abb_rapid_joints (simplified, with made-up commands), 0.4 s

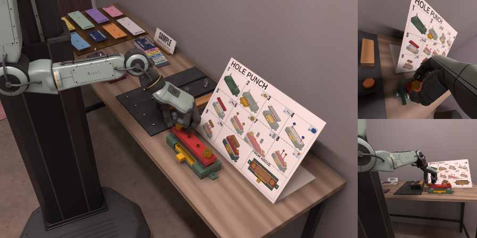R joints -79 -14 108 -17 -61 29, 188 386 75, 0 0 -100, 58 81 0, 42, tips 19 26 149, 31 86 150, 8 87 150, -13 49 77. Torso joints 815. Base. Camera 1073 7 921, -70 30 -65, 39 92 0
MoveAbsJ [-79.3,-14.2,108.4,-17.0,-60.9,28.6], v10, fine, tool0;
g_MoveTo 41.6;
Set_thumb [18.7,25.9,148.6];
Set_index [30.8,86.3,149.6];
Set_middle [8.3,86.8,150.1];
Set_ring [-13.4,48.5,77.2];
Set_torso [814.9];
Set_base [0.0,0.0,0.0];

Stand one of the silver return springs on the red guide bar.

MoveAbsJ [-79.3,-14.3,111.1,-16.6,-63.5,27.7], v50, fine, tool0;
g_MoveTo 38.7;
Set_thumb [19.0,26.7,148.9];
Set_index [31.0,84.5,149.6];
Set_middle [8.2,85.5,150.1];
Set_ring [-13.4,48.5,78.7];
Set_base [0.1,0.0,0.0];
